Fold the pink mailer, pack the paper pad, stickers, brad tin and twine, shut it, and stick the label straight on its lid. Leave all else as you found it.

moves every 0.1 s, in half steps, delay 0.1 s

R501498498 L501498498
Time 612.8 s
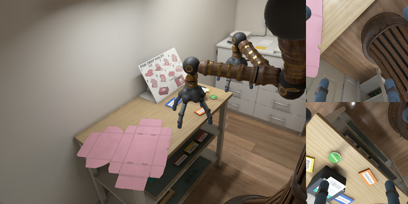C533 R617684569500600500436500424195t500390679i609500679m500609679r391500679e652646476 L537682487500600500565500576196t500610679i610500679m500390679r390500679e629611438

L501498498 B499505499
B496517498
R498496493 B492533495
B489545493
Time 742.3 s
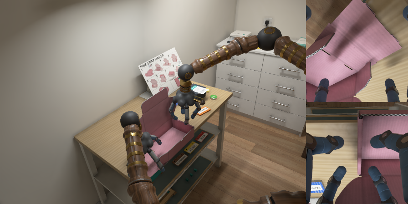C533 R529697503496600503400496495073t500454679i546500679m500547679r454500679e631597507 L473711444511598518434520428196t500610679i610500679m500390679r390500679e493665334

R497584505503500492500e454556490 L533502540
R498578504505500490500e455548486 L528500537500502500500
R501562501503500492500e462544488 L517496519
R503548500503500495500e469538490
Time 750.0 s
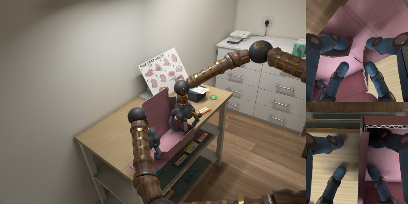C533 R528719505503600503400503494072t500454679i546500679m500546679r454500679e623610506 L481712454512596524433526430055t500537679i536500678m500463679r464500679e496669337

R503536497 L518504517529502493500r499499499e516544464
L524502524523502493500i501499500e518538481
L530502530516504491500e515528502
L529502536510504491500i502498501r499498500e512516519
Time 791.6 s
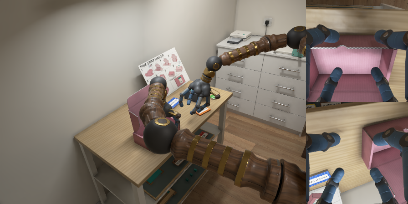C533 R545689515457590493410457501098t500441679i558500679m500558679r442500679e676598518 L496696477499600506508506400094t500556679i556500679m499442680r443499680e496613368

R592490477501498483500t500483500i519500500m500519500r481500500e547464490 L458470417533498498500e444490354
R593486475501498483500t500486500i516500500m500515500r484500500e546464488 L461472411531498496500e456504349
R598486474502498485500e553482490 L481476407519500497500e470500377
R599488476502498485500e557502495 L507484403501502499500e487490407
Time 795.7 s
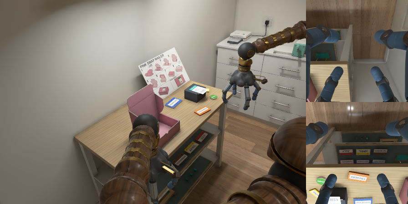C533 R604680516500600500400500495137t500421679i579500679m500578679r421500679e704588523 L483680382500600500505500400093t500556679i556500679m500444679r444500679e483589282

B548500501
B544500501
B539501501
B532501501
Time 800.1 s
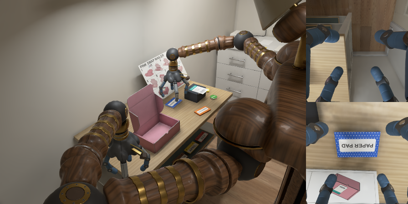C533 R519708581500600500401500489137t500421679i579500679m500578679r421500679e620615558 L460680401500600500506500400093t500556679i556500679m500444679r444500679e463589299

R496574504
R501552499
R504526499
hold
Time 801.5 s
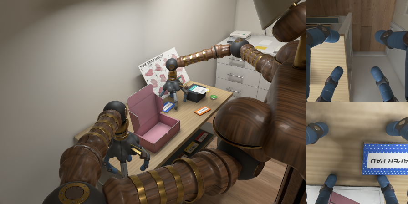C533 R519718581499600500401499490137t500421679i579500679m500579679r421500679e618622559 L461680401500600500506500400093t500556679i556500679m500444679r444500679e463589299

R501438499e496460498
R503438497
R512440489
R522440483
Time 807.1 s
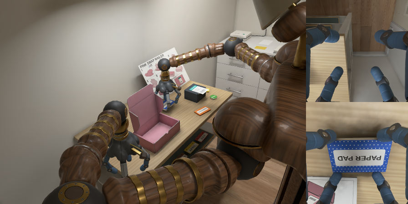C533 R506709570500600500400500490105t500438679i562498679m498562679r437502678e609615557 L461680401500600500506500400093t500556679i556500679m500444679r444500679e463589299

R518406487e514452498
R534426472e533460501
R558458451i489506498r513492498e554466503
R575484439e565476504
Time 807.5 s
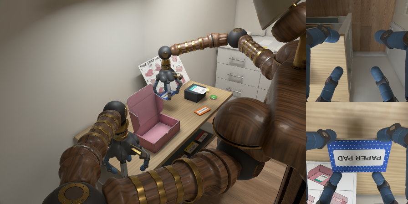C533 R512691565500600501400500490105t500438679i562498679m498562678r437502678e618604557 L460680401500600500506500400093t500556679i556500679m500444679r444500679e463589299

R580494437e569482503
R579498435e568486501
R581498434m506490498r513491497e562486498
R577500430497502500500e558488497
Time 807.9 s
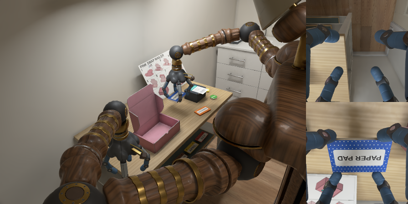C533 R529690551499600501400499490105t500438679i562498679m498562678r437502679e634599557 L461680401500600500506500400093t500556679i556500679m500444679r444500679e463589299

R570500425e549488495
R549500417
R520500408
R487500407i489507498m507490498r513491498e453496501
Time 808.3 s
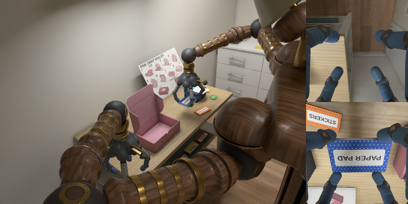C533 R541690534499600501400499491105t500438679i562498679m498562678r437502678e641597556 L461680401500600500506500400093t500556679i556500679m500444679r444500679e463589299

R459500411e423494501
R443500414499500499500
R439500418
R438500421e401506491
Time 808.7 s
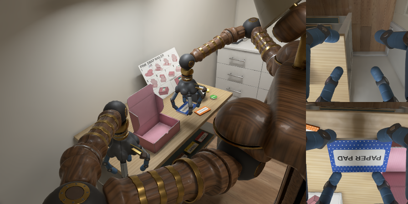C533 R532690515500600501400500491105t500438679i562499679m498562678r437502678e622596556 L460680401500600500506500400093t500556679i556500679m500444679r444500679e463589299

R437498422e403504487
R434498425i489507498m508490499e401506481
R428500433e404508478
R421502453501500504500e408514474
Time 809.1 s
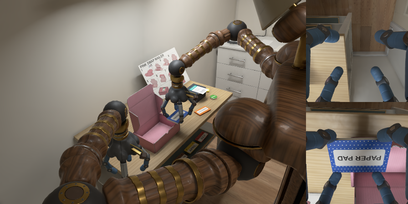C533 R517690499500600501400500491105t500438679i562499679m498562679r437502678e600596551 L461680401500600500506500400093t500556679i556500679m500444679r444500679e463589299

R411504477504500507500e419516475
R409510500504498507500i489508498m509490498e432520477
R414522514504498507500e439528479
R434546519504500507500e453538486
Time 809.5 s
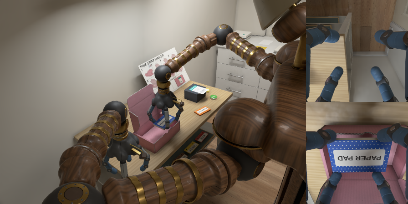C533 R497693495497600503400498491105t500438679i562499679m498563679r437502678e584600546 L460680401500600500506500400093t500556679i556500679m500444679r444500679e463589299

R465574515e468550494
R488588511500500503500e477560499
R497584508499500501500e484556500
R500568506499500499500e485548498
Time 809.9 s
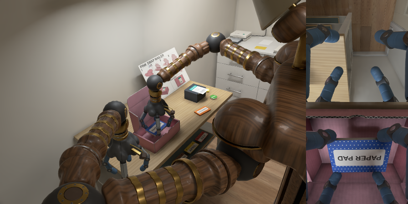C533 R489709497496600504400496491105t500438679i562499679m499563679r437502678e579611545 L460680401500600500506500400093t500556679i556500679m500444679r444500679e463589299

R501550504499500499500e490534498
R500528503
R501508501
hold
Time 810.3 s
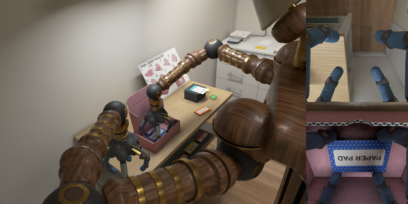C533 R488718498497600503400497491105t500438679i562499679m499563679r437502678e577616545 L460680401500600500506500400093t500556679i556500679m500444679r444500679e463589299

hold
R503498500
Rt499506499i492504499m504492499r510496499
Rt500502500i497502500m502497500r503498500
Rt500499500i501500500m500501500r499500500
Rt500499500i501500500m500501500r499499500
Rt500498500i502501500m501502500r498499500
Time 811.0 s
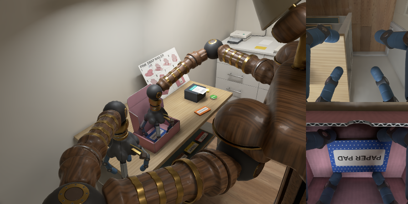C533 R488718498497600503400497491107t500437679i563498679m498564679r435503679e577616545 L460680401500600500506500400093t500556679i556500679m500444679r444500679e463589299

Rt500498500i503501500m501503500r498499500
Rt500494500i506501500m501506500r495499500
Rr495499500
R503500500i504501500m501504500r497499500
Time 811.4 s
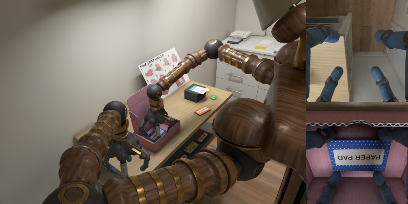C533 R488718498497600503400497491115t500432679i567499679m499567679r432502679e577616545 L461680401500600500506500400093t500556679i556500679m500444679r444500679e463589299

Rr499499500
R503492500i501501500
R504460499501500501500
R509424495503500503500e513456502
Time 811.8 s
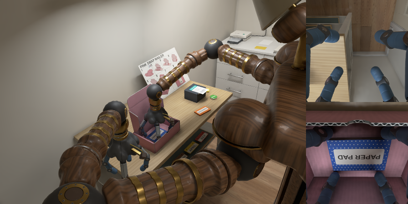C533 R488715498497600503400497491120t500430679i569500679m499570679r430501679e578614545 L460680401500600500506500400093t500556679i556500679m500444679r444500679e463589299

R512406492503500503500e513442499
R519404488503500503500e520444501
R547422480e532452506
R574444472e546456513
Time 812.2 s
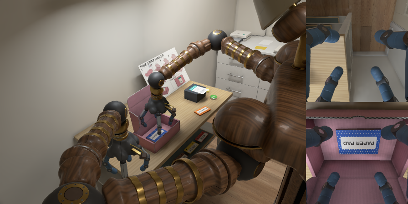C533 R494696495494600505401494491120t500430679i569500679m499570679r430501679e584601546 L460680401500600500506500400093t500556679i556500679m500444679r444500679e463589299

R593462469e550466514
R598474475t500503500i497500500m501497500r503499500e554476516
R589490510497494497500t500502500e568492523
R576500550497486497500t500505499i492500499m500492499r508500499e582502526
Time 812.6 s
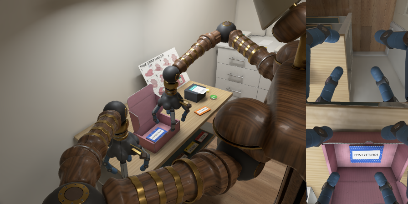C533 R513690492494600505401494489116t500432679i568500679m500568679r432500679e597594550 L461680401500600500506500400093t500556679i556500679m500444679r444500679e463589299

R572508570497484497500t500503500i497500500m500497500r503500500e593508527
R573508571499484496500t500504500i495500500m500495500r505500500e592508523
R574504568499482496500t500501501i501500501m500501501r499500501e592506517
R571504568499482496500m500501500e595506514
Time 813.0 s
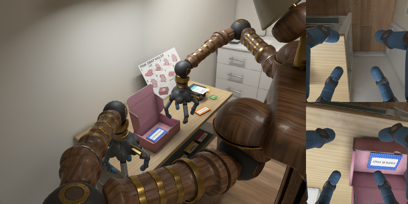C533 R528691507495600503403496476108t500436679i563500679m500564679r437500679e619595555 L461680401500600500506500400093t500556679i556500679m500444679r444500679e463589299

R571504568500484497500t500499500i502500500r498500500e593506509
R571504568500484497500e591506503
R571504568500484497500e589506499
R571506568499484496500e587506496
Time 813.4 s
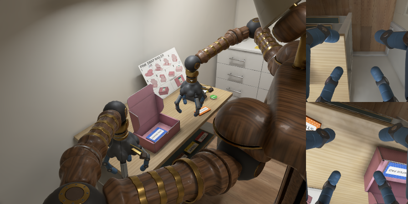C533 R543692522497600502407497464110t500435679i565500679m500565679r435500679e641597556 L461680401500600500506500400093t500556679i556500679m500444679r444500679e463589299

R571504568499484496500e584508493
R570504567500484497500e580506488
R570504567500484497500e575504485
R571504568500484497500e572504482
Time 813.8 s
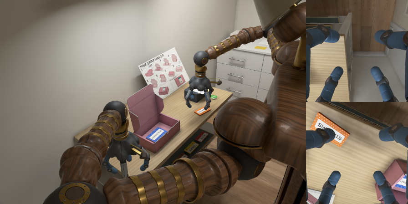C533 R559694537498600500412499452110t500435679i565500679m500565679r435500679e660598553 L461680401500600500506500400093t500556679i556500679m500444679r444500679e463589299

R571504568500484497500e569510482
R564504564500486497500e559508482
R540502539501490499500e530502489
hold
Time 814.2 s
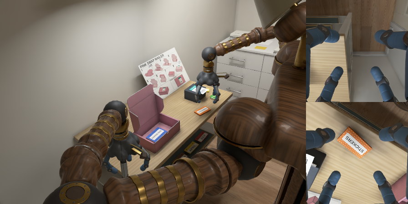C533 R571695550499600500418499443110t500435679i565500679m500565679r435500679e673599549 L461680401500600500506500400093t500556679i556500679m500444679r444500679e463589299

R500498497501500499500
hold
hold
hold
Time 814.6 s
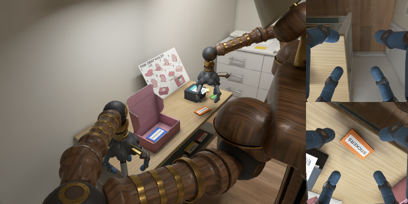C533 R571695550500600500418500443110t500435679i565500679m500565679r435500679e673599549 L461680401500600500506500400093t500556679i556500679m500444679r444500679e463589299

R481536503
R461576508
R464596505e450560528
R479592503e466554519
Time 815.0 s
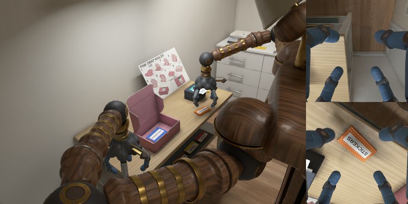C533 R565708551500600500418500443110t500435679i565500679m500565679r435500679e665608553 L461680401500600500506500400093t500556679i556500679m500444679r444500679e463589299

R494574500e478544511
R500550497
R503524497
hold
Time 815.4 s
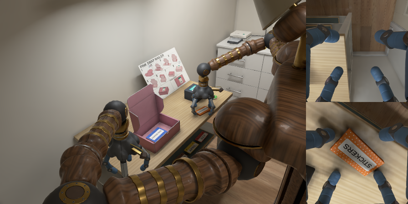C533 R564720551500600500418500443110t500435679i565500679m500565679r435500679e663615555 L461680401500600500506500400093t500556679i556500679m500444679r444500679e463589299

hold
hold
Rt500505500i495500500m500495500r505500500
hold
Rt500505500i495500500
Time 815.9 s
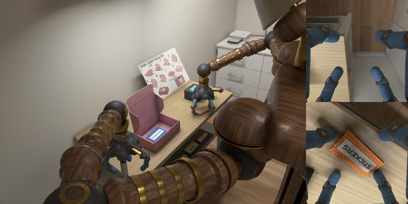C533 R564720551499600500418500443107t500437679i564500679m500564679r436500679e663615555 L461680401500600500506500400093t500556679i556500679m500444679r444500679e463589299

Rt500505500i500501500m500495500r505500500
Rt500505500m500495500r505500500
Rt500505500r505500500
Rt500501500m500500501r505500500
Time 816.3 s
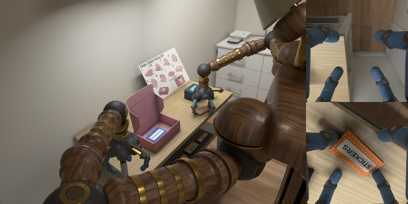C533 R564720551499600500418500443097t500443679i564500679m500560679r441500679e663615555 L461680401500600500506500400093t500556679i556500679m500444679r444500679e463589299

Rt500499500r505500500
Rr505500500
Rr505500500
Ri500499500r505500500
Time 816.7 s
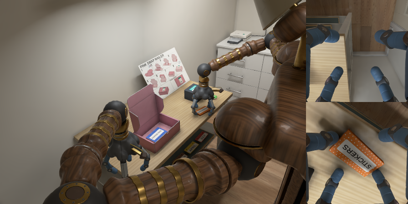C533 R564720551499600500418499443098t500442679i564501679m500560679r447500679e663615555 L461680401500600500506500400093t500556679i556500679m500444679r444500679e463589299

Rr505500500
Rr505500500
Rr505500500
Rr505500500
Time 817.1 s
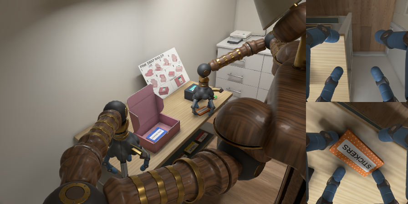C533 R564720551499600500418499443098t500442679i564500679m500560679r453500679e663615555 L461680401500600500506500400093t500556679i556500679m500444679r444500679e463589299

Rr505500500
Rr505500500
Rr505500500
Rr505500500
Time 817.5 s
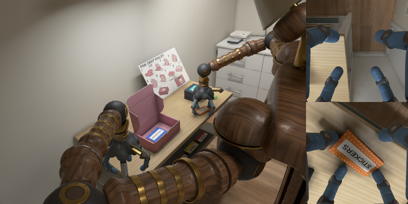C533 R564720551499600500418499443098t500442679i564500679m500560679r459500679e663615555 L461680401500600500506500400093t500556679i556500679m500444679r444500679e463589299

Rr505500500
Rr505500500
Rr505500500
Rr505500500
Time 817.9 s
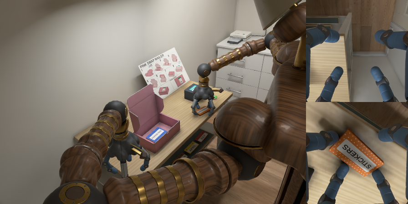C533 R564720551499600500418499443098t500442679i564500679m500560679r464500679e663615555 L461680401500600500506500400093t500556679i556500679m500444679r444500679e463589299

Rr505500500
Rt500504499i494500499m500494499r504500498
Rt500508498i488500498m500488497r509500495
Rt500512498i483500497m500482496r512500494
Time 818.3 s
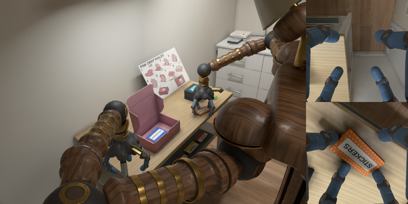C533 R564720551499600500418499443097t500443679i563500679m500559679r469500678e663615555 L461680401500600500506500400093t500556679i556500679m500444679r444500679e463589299

Rt500510498
Rt500510498m498485497r508500497
hold
Rm495486497
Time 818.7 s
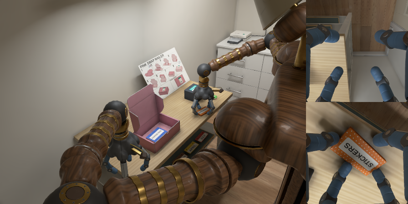C533 R564720551500600500418500443093t500444679i548500676m503557678r472500676e663615555 L461680401500600500506500400093t500556679i556500679m500444679r444500679e463589299

hold
hold
R501470499
R501436499
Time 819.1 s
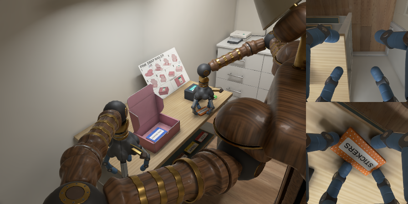C533 R564720551500600500418500443093t500444679i547500676m502557678r472500677e663614555 L461680401500600500506500400093t500556679i556500679m500444679r444500679e463589299

R501412499e506448492
R499404496t500509498i495500499m501489498r509500497e502442490
R490402485500504500500t500507499i494500499m502492499r509500498e495442491
R484424479t500499502i501500503m502503503r494500505
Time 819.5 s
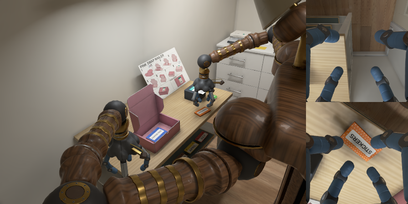C533 R564700551500600501417500444065t500456676i545500676m499541675r481500673e665601552 L461680401500600500506500400093t500556679i556500679m500444679r444500679e463589299

R491464487499502499500t500498503i502500503m501503504r493500506
Rt500499503i501500503m500502503r495500505
R500500500t500503501i497500501m500498501r501500502
Rt500505500i496500500m500496500r504500500
